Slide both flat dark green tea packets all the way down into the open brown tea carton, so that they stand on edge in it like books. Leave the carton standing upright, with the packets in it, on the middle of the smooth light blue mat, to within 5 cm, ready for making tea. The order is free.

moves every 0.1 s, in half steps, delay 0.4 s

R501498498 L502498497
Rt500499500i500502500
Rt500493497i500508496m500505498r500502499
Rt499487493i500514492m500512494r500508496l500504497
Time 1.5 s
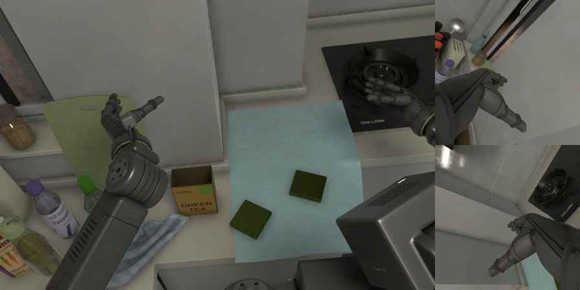C550 R568650411409484538530536588080t513490603i518589604m503590605r489590602l476588586e637709348 L446616380533509594593482469081t513510603i518411604m503411605r489410602l476412586e423642273

R502500497t500483488i500521486m500517488r500515490l499509493
Rt499485488i500516489m500513490r500516489l498515486
Ri500511491m500511491
Rt501496496i500507493r500508494l499509491
Ri500506494
Ri500505495m500501499l499503496
Ri500503496r500501499l499503496
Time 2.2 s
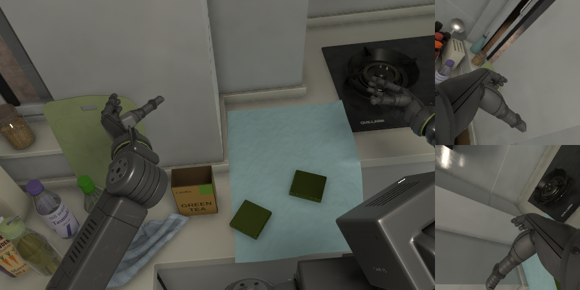C550 R568650411409484538530536588080t512473593i518605596m503605595r489603594l476594581e637709348 L446616380533509594593482469081t513510603i518411604m503411605r489410602l476412586e423642273

Ri501502496l499503496 Le505490491
Le520466475
Rl499503496 Le534446460
Ri500499500 Le545432453
R496500495502498497500t499505505i500489508m500494505r500494505l501494506 L502504501499502502500e539444463
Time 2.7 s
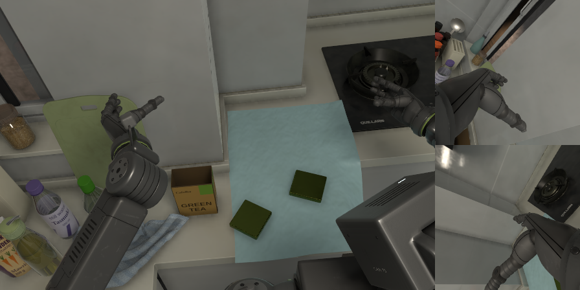C550 R568650411409484538530536588080t513469589i517610592m503611591r489611588l475602573e637709348 L446616380533509594593482469081t513510603i518411604m503411605r489410602l476412586e423642273

R485504491506494490500t499510509i500487511m500489509r500488509l502489511 L500514507501508503500e522472478
R467508485510488480500t500511509i500487509m500488509r500488509l501489510 L498530515500514504500
R450514479516482470500t500508506m500488508r500488508l500495504 L496546521499520506500
R435518472521478461500t500505503i500493504m500494504r500495503l500498501 L493560526498526508500
R425522466525474452500t500504501m500496502r500496502 L493572531497530512500
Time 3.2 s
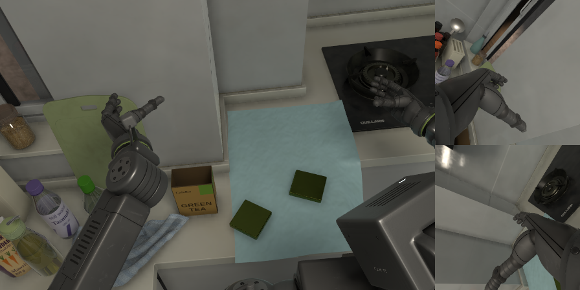C550 R567650411408485537530535589080t513471591i518606593m503608593r489608590l476600576e637709348 L447616381533509594593482469081t513510603i518411604m503411605r489410602l476412586e429633266

R420528463527470448500t500503501i499500500 L492578533499534513500
R415532463528470447500t500501499i500496501m500497501 L492582533499536513500
R415536463528468447500t500496498i500499500m500499501 L490584532497536512500
R416538461529468445500t500501501i500501500m500501500 L488586528496536514500
R419542460527468444500t500505502i500499501m500499500 L484586523496536514500
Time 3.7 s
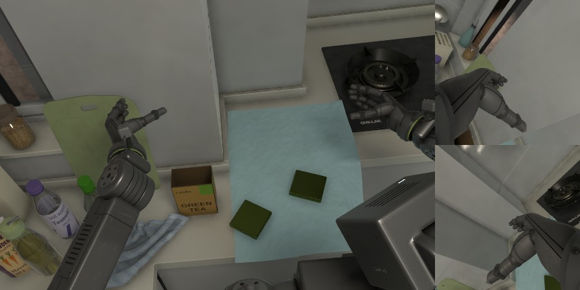C550 R555654406403504524524517596080t513483600i518594602m503595602r489595599l476592583e637706351 L446627386548513587588487454081t513510603i518411604m503411605r489410602l476412586e428636266

R419546460527468444500t500513504i500494502m500497500 L480584521497534512500
R421550461528470447500t500501500i500499500m500499500e465460542 L480580518499534513500
R422554462528470447500t500498500m500501500e459462541 L482582517499536513500
R422558462528468447500t500495499e455462540 L483586513496538514500
R421562461527468444500e455450543 L480588509497536512500
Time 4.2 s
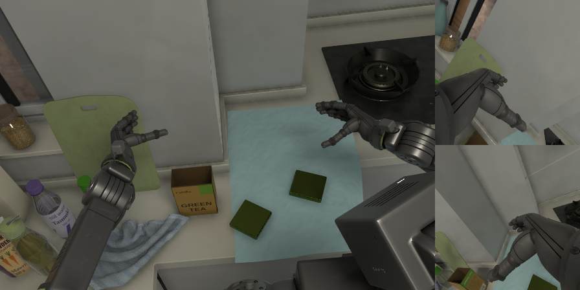C550 R538663398408538507504491600080t513485601i518593602m503594603r489595599l476592583e634700358 L443645392567520572574493433081t513510603i518411604m503410605r489410602l476412586e428633270

R422568462529468445500e451442543 L480588506497536512500
R426572464529470445500e445442541 L484588504497534512500
R427576465528470447500e438434540 L485588502497534512500
R429578466526470446500e431436537 L485588502497532512500
R430582465526468446500e421426534 L486588501497532512500
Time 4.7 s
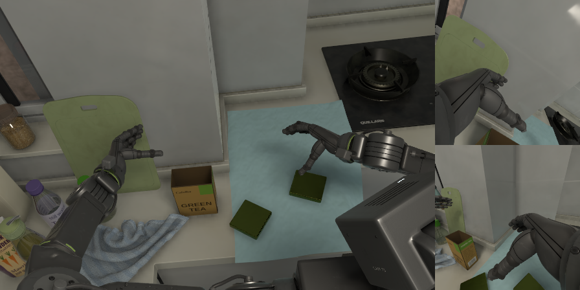C550 R522676390428570499476476594080t512485601i518593602m503594603r489595599l476592583e625692367 L439663395580527553555498417081t513510603i518411604m503410605r489410602l476412586e431618286

R430584465528468447500e410416529 L488588497497530512500
R429588466528468447500e404420524 L493588496497530512500
R433590468528470447500e389440513 L496588495497530512500e483558555
R434590470528470447500 L496588495498528511500e490552559
R438586472527472448500e383494492 L497584493498526511500e496546565
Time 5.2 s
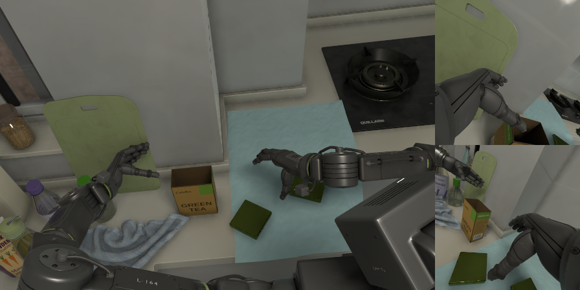C550 R507693383460591503446474580080t512485601i518593602m503594603r489595599l476592583e612679375 L436682395588535532534500406081t513510603i518411604m503410605r489410602l476412586e425627299

R446576474524474456500 L500574493499524509500e500540561
R455564478520478463500e408516482 L501562494499520506500
R466546482514484473500e433522483 L503544495499514506500
R479530488510490483500e459526487 L505528496
R489514491505494491500e477524491 L504514498501504503500
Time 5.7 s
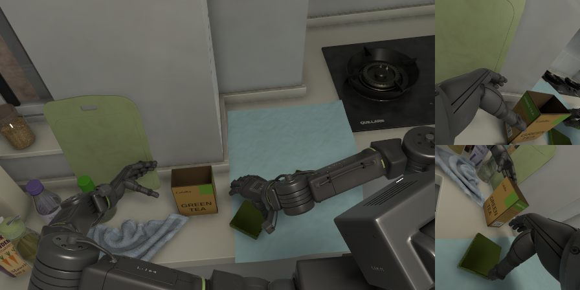C550 R494712378494598517423485562080t512485601i518593602m503594603r489595599l476592583e591668377 L435700394590543513514500401081t513510603i518411604m503410605r489410602l476412586e422638310

hold
R499500497
hold
hold
hold
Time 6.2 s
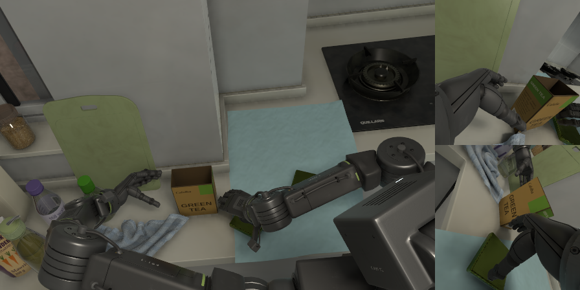C550 R489720376508596525416493553080t512485601i518593602m503594603r489595599l476592583e578672374 L435708393589545505506500400081t513510603i518411604m503410605r489410602l476412586e422643317

hold
L502496497
R504498498 L503494495
L506494494
hold
R504498498
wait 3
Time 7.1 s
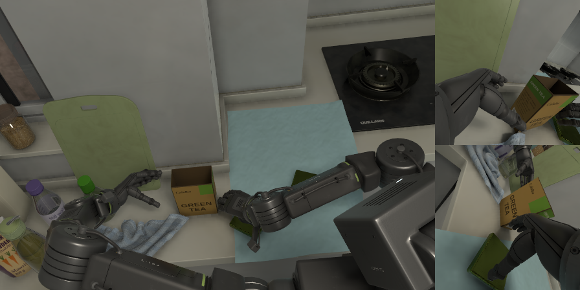C550 R489720376508596525416493553080t512485601i518593602m503594603r489595599l476592583e578673374 L435708393589545505505500400081t513510603i518411604m503410605r489410602l476412586e422643317

R507504492 L516500493e505490508
R512512488 L533502492500502500500e507484511
R517524484500502500500 L556508489e506484509
R518534483e509534496 L572514490
R514538485e507546492 L571520491500502500500
R508536491e503548490 L564522494
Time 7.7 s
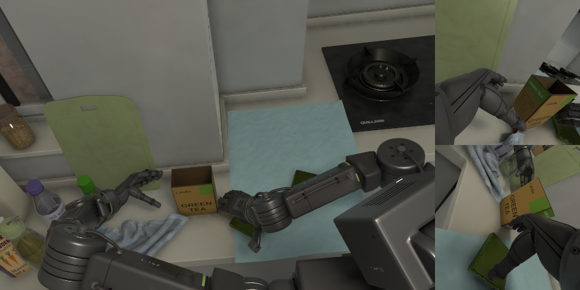C550 R489721375508596525416493553080t512485601i518593602m503594603r489595599l476592583e578673374 L436708393589545505505500400081t513510603i518411604m503410605r489410602l476412586e422643317

R505526496e502534492 L544518496
R503518499 L529512499
hold
L508500498
hold
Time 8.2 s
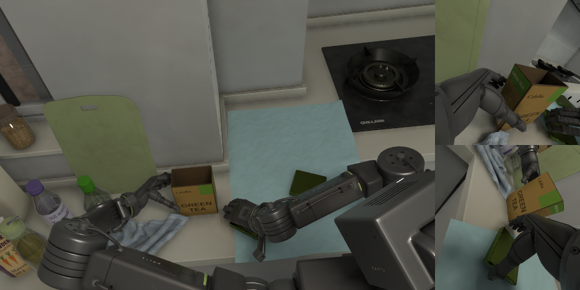C550 R492727373508596525416493554080t512485601i518593602m503594603r489595599l476592583e580679373 L449712392589545504504500400081t513510603i518411604m503410605r489410602l476412586e423641317

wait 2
Ri500497502m500494502r499504499l498501500
Ri500492503m500491502r498508496l495505496
Ri501492503r498508496l495503498
Ri501492502m499491501r498508496
Ri501491502m499491501r499508496l498502498
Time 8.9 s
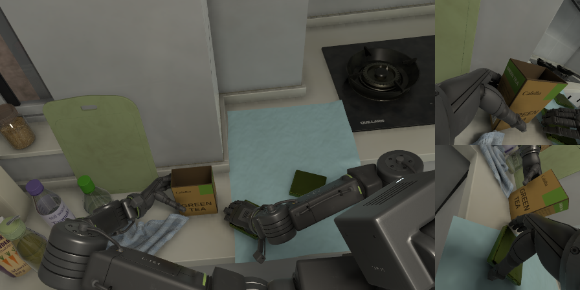C550 R492729373508596525416493554080t512485601i518593602m503594603r489595599l476592583e580682373 L451713392589545504504500400081t513510603i518411604m503410605r489410602l476412586e423642317

Ri500491502m500491500r499507495l499502498
Ri500491501m500492500r499507495
Ri500491501m500492500r499507495
Ri500491501m500492500r499506495
Ri500491501m500492500r499505495
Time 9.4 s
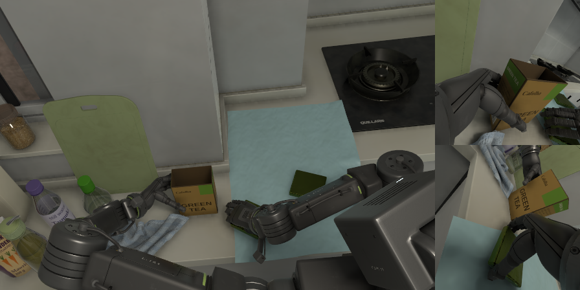C550 R492729373508596525416493554080t513485601i519582605m503582605r487606594l471594582e580682373 L451713392589545504504500400081t513510603i518411604m503410605r489410602l476412586e423642317

Rm501492500r500504496
Ri500492500m501492499r500502498
hold
hold
R502488497r500501500 Lt500495501i500505501m500506500r500506500l500504502
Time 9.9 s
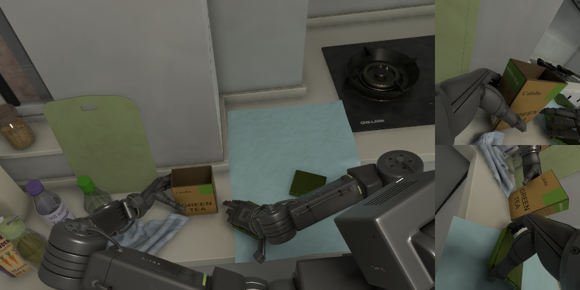C550 R492729373508596525416493554080t513483600i519576607m503576606r486616587l471594582e580682373 L451713392589545504504500400081t513510603i518411604m503410605r489410602l476412586e423642317

R502476497 Lt500489501i500511501m500511500r500511500l500508504
R503454495497498501500 Lt500489501i500512501m500512500r500512500l500508504
R505436491493496503500r500502498e504466509 Lt500488500i500512500m500512500r500512500l500506503
R509416485484490504500e517432518 Lt500497500i500499500m500501500r500506500l501505502
R514404473473484507500r500502498e531406521 Lt500493500i500503500m500502500r500506500l501507502
R517398464463478510500e544406520 Lt500498500m500502500r500502500l500502501
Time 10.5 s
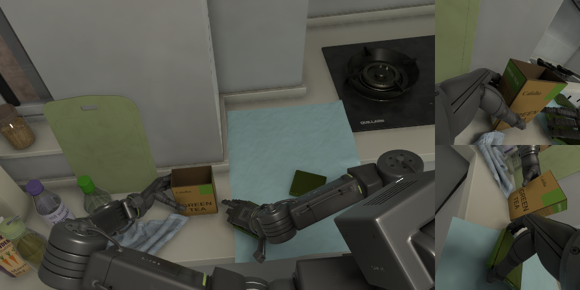C550 R492728373508596525416493554080t513482600i519574607m503574606r486619585l471594581e580681373 L451713392589545504504500400077t513506604i518417605m503416605r490415602l476416588e423642317

R520398459455476512500e552414515 L502496497t500495500m500505500r500503500l500504501e499504502
R521400454452474513500e552440511 L502486497t500501500i500504500m500505500r500501500e503492499
R521400454451474512500e548464506 L507474497502500501500t500499500i500499500m500501500l500504500e501492498
R521402454451474515500e540488503 L519458495506500501500t500491500i500503500m500501500r500501500e503474483
R521402454451474515500 L540448492513500501500t501483499i500505500m500502500r500502500e500476469
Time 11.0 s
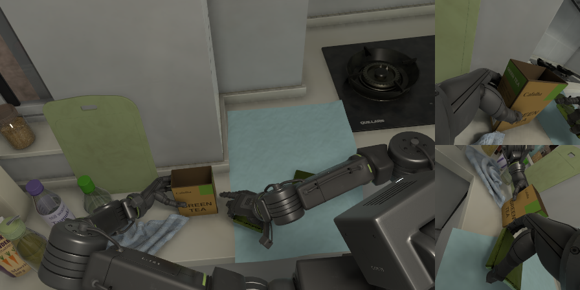C550 R493712369503599513412497548080t513482600i519574607m503574606r485621582l471595581e584668376 L451713392589545504504500400057t513495605i518426606m503425605r490427602l477425592e423642317

R521404457451474515500 L572454485527500502500t501480498i500509499m500504499e490496452
R520406459450472514500 L601466480539500501500t500482498i500509500r500503500l500501500e478532440
R517410473450472514500 L621478475547500500500t500482498i500511499m500507499l500504500
R514416488450472514500e500522500 L628484474548500501500l500503501
R511428516452474513500e497506501 L628486474548500501500
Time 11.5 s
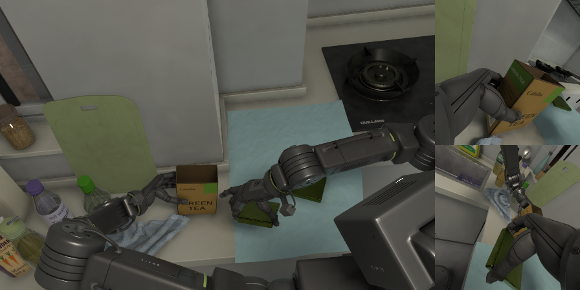C550 R497692359495598480405502532080t513482600i519574607m503574606r485621582l471595581e594660378 L453708392589546505504503400054t513493605i518427606m503427605r489427602l477428592e423638314

R508438537455476512500e493496500 L622488476546500502500t499481498r500503500l501502500
R506452553463480510500e488490500 L607490478539502501500l501500500
R503466553471484508500 L586490482532502501500
R501480540482490506500 L558494486523500500500l500501500
R501488526489496503500e494482499 L536494491514500499500
